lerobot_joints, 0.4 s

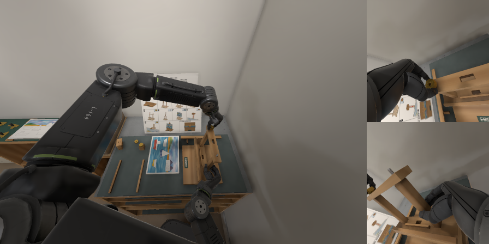R joints -17 2 -44 108 102 62 -13, 407 -26 154, 90 36 -23, 32 -93 -20, 15, tips 13 22 105, 18 49 106, 4 50 106, -11 50 102, -23 46 92. L joints 99 19 -113 86 85 -49 22, 558 5 262, -7 22 -97, -66 72 21, 11, tips 16 -23 104, 13 -55 105, 5 -38 53, -9 -34 48, -18 -34 43. Torso joints 852. Base. Head 17 46. Camera 131 23 723, 66 20 -72, 29 -96 0
{"right_j1.pos": -17.4, "right_j2.pos": 1.8, "right_j3.pos": -44.0, "right_j4.pos": 107.7, "right_j5.pos": 101.7, "right_j6.pos": 61.6, "right_j7.pos": -13.1, "right_grip.pos": 18, "right_thumb_x.pos": 12.8, "right_thumb_y.pos": 22.4, "right_thumb_z.pos": 104.6, "right_index_x.pos": 17.6, "right_index_y.pos": 49.5, "right_index_z.pos": 105.8, "right_middle_x.pos": 3.7, "right_middle_y.pos": 50.2, "right_middle_z.pos": 105.5, "right_ring_x.pos": -11.0, "right_ring_y.pos": 50.0, "right_ring_z.pos": 101.9, "right_little_x.pos": -22.8, "right_little_y.pos": 46.4, "right_little_z.pos": 92.0, "left_j1.pos": 98.7, "left_j2.pos": 18.5, "left_j3.pos": -112.5, "left_j4.pos": 86.2, "left_j5.pos": 85.2, "left_j6.pos": -49.1, "left_j7.pos": 22.2, "left_grip.pos": 13, "left_thumb_x.pos": 16.1, "left_thumb_y.pos": -23.1, "left_thumb_z.pos": 104.3, "left_index_x.pos": 12.5, "left_index_y.pos": -54.6, "left_index_z.pos": 105.5, "left_middle_x.pos": 5.4, "left_middle_y.pos": -37.8, "left_middle_z.pos": 52.9, "left_ring_x.pos": -8.6, "left_ring_y.pos": -34.4, "left_ring_z.pos": 48.0, "left_little_x.pos": -18.2, "left_little_y.pos": -34.4, "left_little_z.pos": 43.5, "t1.pos": 851.8, "forward.pos": 0.0, "left.pos": 0.0, "turn_left.pos": 0.0, "pan.pos": 16.6, "tilt.pos": 46.2}

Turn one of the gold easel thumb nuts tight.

{"right_j1.pos": -17.4, "right_j2.pos": 1.7, "right_j3.pos": -44.1, "right_j4.pos": 108.0, "right_j5.pos": 101.9, "right_j6.pos": 61.6, "right_j7.pos": -13.4, "right_grip.pos": 1, "right_thumb_x.pos": 15.6, "right_thumb_y.pos": 44.9, "right_thumb_z.pos": 97.4, "right_index_x.pos": 16.8, "right_index_y.pos": 35.9, "right_index_z.pos": 100.6, "right_middle_x.pos": 3.3, "right_middle_y.pos": 45.0, "right_middle_z.pos": 103.2, "right_ring_x.pos": -10.4, "right_ring_y.pos": 45.4, "right_ring_z.pos": 100.1, "right_little_x.pos": -22.8, "right_little_y.pos": 46.8, "right_little_z.pos": 92.0, "left_j1.pos": 89.7, "left_j2.pos": 16.6, "left_j3.pos": -100.2, "left_j4.pos": 68.8, "left_j5.pos": 110.6, "left_j6.pos": -61.8, "left_j7.pos": -37.8, "left_grip.pos": 0, "left_thumb_x.pos": 16.6, "left_thumb_y.pos": -44.1, "left_thumb_z.pos": 97.3, "left_index_x.pos": 16.0, "left_index_y.pos": -32.7, "left_index_z.pos": 96.5, "left_middle_x.pos": 5.4, "left_middle_y.pos": -37.8, "left_middle_z.pos": 52.8, "left_ring_x.pos": -8.4, "left_ring_y.pos": -36.0, "left_ring_z.pos": 46.4, "left_little_x.pos": -18.1, "left_little_y.pos": -35.3, "left_little_z.pos": 42.5, "t1.pos": 850.5, "forward.pos": -0.1, "left.pos": 0.0, "turn_left.pos": 0.0, "pan.pos": 16.6, "tilt.pos": 46.2}
